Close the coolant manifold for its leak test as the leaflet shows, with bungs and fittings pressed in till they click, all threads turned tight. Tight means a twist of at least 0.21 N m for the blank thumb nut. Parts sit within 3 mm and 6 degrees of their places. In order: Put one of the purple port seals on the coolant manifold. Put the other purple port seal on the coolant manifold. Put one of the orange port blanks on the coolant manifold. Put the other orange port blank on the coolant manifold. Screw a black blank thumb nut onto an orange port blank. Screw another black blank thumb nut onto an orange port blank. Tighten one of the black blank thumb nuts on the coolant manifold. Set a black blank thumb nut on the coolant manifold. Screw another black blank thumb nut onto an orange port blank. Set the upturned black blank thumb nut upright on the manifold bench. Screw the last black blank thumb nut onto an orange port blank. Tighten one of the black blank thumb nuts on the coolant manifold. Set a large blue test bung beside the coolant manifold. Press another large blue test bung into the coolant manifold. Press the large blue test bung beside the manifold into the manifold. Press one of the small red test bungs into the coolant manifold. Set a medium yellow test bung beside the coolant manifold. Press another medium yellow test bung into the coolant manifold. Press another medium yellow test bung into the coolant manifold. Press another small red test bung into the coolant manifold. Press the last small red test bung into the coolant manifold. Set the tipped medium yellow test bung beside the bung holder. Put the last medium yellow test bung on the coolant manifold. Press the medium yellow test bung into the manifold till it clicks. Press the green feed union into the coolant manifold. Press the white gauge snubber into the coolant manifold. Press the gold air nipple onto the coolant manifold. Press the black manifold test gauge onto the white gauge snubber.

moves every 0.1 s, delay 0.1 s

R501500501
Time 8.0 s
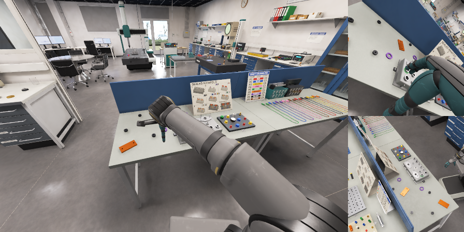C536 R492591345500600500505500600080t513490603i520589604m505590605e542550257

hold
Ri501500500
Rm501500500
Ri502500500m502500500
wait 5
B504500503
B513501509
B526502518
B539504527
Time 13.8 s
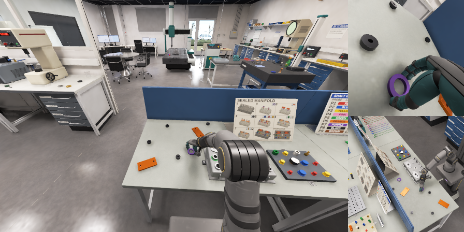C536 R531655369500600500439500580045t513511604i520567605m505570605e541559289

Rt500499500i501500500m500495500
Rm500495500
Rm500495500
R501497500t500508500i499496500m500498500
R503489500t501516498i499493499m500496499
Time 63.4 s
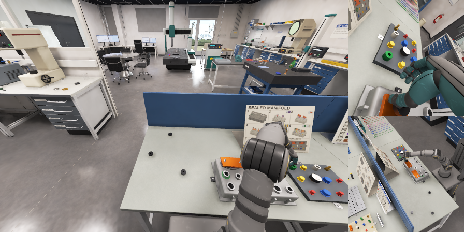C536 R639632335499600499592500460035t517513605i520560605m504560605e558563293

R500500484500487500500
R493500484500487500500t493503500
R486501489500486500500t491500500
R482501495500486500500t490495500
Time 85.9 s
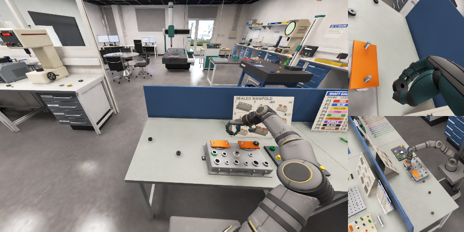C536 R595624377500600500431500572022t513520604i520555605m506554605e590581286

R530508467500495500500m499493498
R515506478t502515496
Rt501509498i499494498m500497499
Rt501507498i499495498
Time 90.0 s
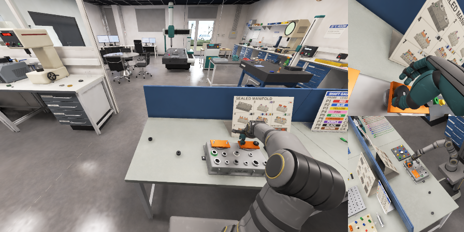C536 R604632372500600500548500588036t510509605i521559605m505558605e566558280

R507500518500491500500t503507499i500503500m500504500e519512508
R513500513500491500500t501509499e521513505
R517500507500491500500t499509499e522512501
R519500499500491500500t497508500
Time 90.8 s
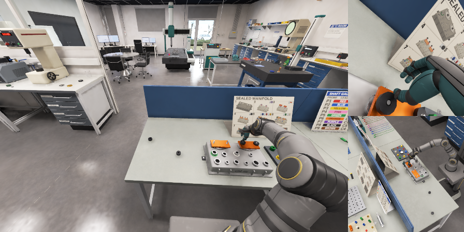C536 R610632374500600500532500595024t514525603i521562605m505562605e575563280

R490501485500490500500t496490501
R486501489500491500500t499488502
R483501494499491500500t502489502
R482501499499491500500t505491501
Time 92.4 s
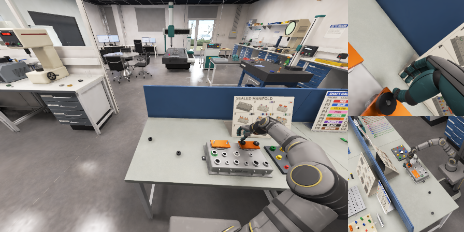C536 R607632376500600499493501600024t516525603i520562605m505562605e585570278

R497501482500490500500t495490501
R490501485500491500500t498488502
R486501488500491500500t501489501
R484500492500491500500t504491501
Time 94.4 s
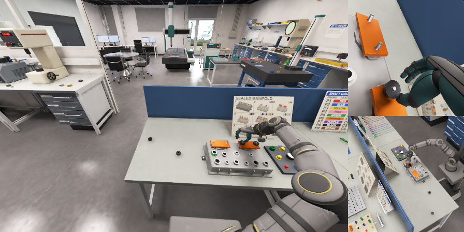C536 R605632371501600501445500584030t506519604i520562605m505562605e592579279

R485500490499491500500t507494501
R483500495499491500500t509497500
R482500500500491500500t509501500
R482500506500491500500t507505500
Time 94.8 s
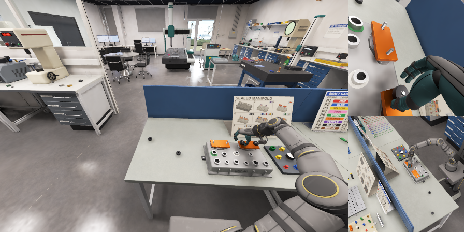C536 R601633368501600500437501578042t510507605i520562605m505562605e593578277

R485500512500491500500t505508500
R491500516500491500500t502510500
R498500518500490500500t499511500
R507500517500490500500t496511499
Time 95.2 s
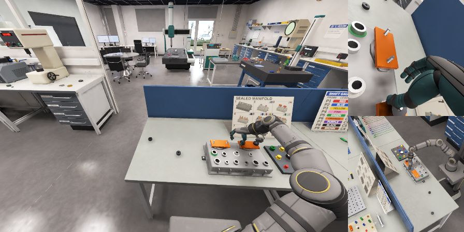C536 R597633371501600500430500571039t520511605i520562605m505562605e593580280

R514500513500491500500
R518501504500491500500t492502500
R518502496500491500500t492498500
R515502489500491500500t492495501
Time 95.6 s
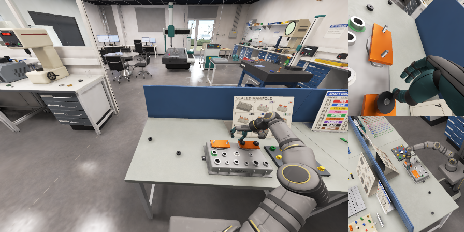C536 R600632375501600500423500564025t516524603i520562605m505562605e592586288

R511502485500491500500t494492501
R506501482500491500500t498490501
R502500482500491500500t501489501
R500500486t504491501
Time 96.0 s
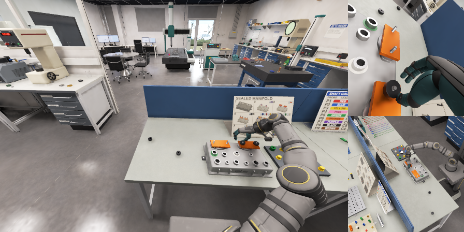C536 R604633371501600501417500556030t506519603i520562605m505562605e593588288

Rt506494501
Rt507497501
Rt504501501
Rt501505500
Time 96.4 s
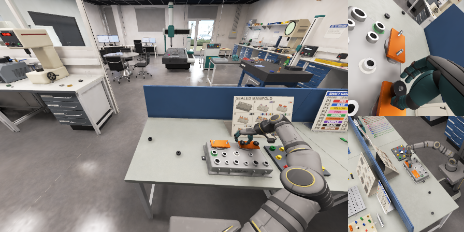C536 R603633368500600501415500553038t512511605i520562605m505562605e594587286

hold
R498500496t500505500
R495500488t500505500e505493484
R488500485t500506499e506489478
R480500489t502506499
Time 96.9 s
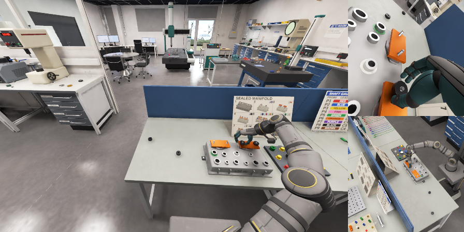C536 R603633366501600500415500553035t511514605i520562605m505562605e595585282

R476499501
R476500512t501501500
R483500521t500499500
R492500526t500498500
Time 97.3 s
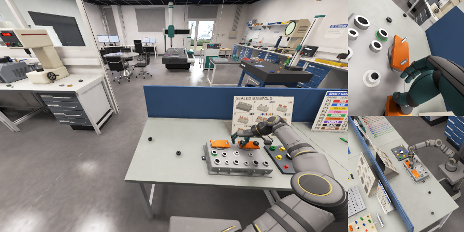C536 R597633366501600500415500553030t513519604i520562605m505562605e595583281

R503500527
R512500525
R519500516
R522500503
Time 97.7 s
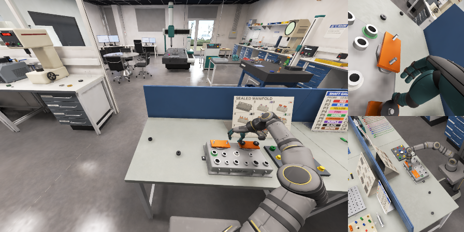C536 R596633373500600500415500552031t513518604i520562605m505562605e592588289

R521500492
R516500485
R510499483t500498501
R505499482
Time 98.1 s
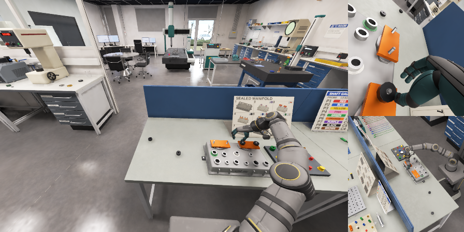C536 R602633373500600500415500552030t511519604i520562605m505562605e592591292

R501499484t504496501
Rt506498501
R498500494t508500501
hold
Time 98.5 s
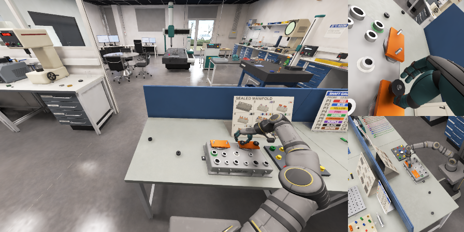C536 R604633369501600501415500553035t509514605i520562605m505562605e594588287

Rt507503500
hold
R499499500t501504499i500497500m501497500
R502500498t498503499i500495500m501495500
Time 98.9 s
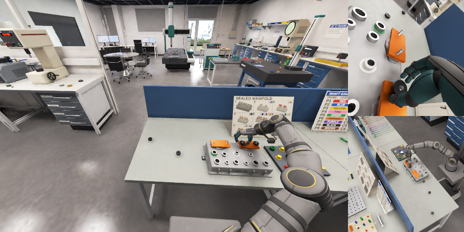C536 R604633368500600501415500553036t515513605i520562605m505562605e594588286

R505500497m500495500
Rt498501500i500495500m500494500
R503500498t499501500i500497500m500498500
R501500499500502500500t500511498i500496499m500496498
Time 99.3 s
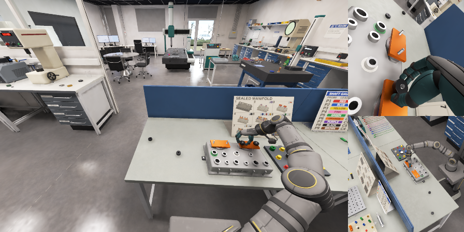C536 R605633367500600501415500553028t514515605i520557605m505556605e595588286

R501500499500507500500t501525493i499490496m499490495
R501500500500519500500t503535486i498483494m499484492
R501499500500532500500t504535484i497482493m499482491
R500499501500547500500t504535484i497481493m499481491
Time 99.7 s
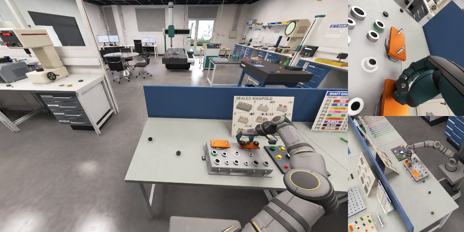C536 R605633367500600500419500558021t513521604i520555605m505555605e595586283

R500499501500557500500
R500500500500564500500
R500500500500567500500t502534485i498483493m501484492
R500501500500568500500t502532486i498485494m501485493
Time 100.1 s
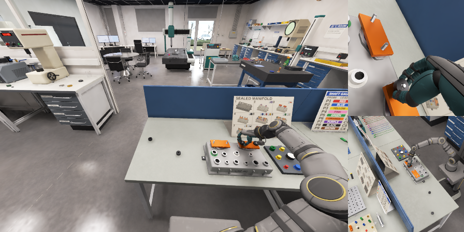C536 R605633367501600499471501596020t514521604i520553605m504553604e586568272

R500501499500567500500t502529488i498486495m500486494
R500500499500566500500t504527490i498488496m498486495
R500500499501565500500t505524492i498489497
R501499500501566499500t506523492m500486494e457495526
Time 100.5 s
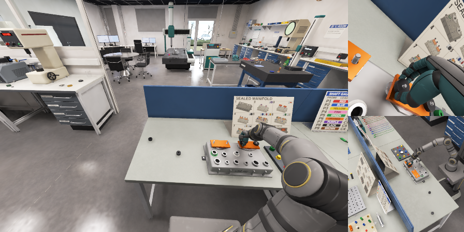C536 R605634367500600498535502594020t510521604i521553605m505555605e570558275

R501499500500566498500t506522493
R501499500500560498500t507521493i498489496
R500499500500552497500
R500499499499541498500
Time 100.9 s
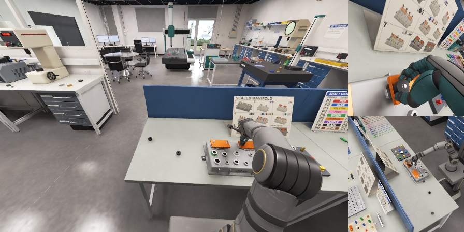C536 R605633367498600500587502549021t509521604i521553605m506556605e558558283

R499500499499533499500
R499500499499525499500t510522493
R499500499499519499500t512523493
R499499499499513500500
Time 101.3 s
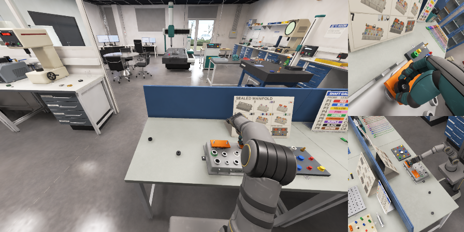C536 R605633367500600501600500508020t508521604i521553605m507556605e556562291

hold
Rt513523492i497490496m498484493
hold
Rt514523492
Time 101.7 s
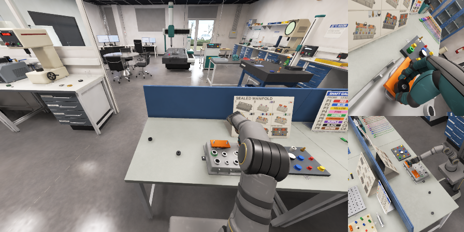C536 R605633367499600501600501500020t509521604i521552605m507556605e556563292

Rt514524491i496489496m498483493
Rt508514497i498494498m498490497
Rt499501500i500499500m500499500
R499500499499500500500t498499500i501500500m500501500
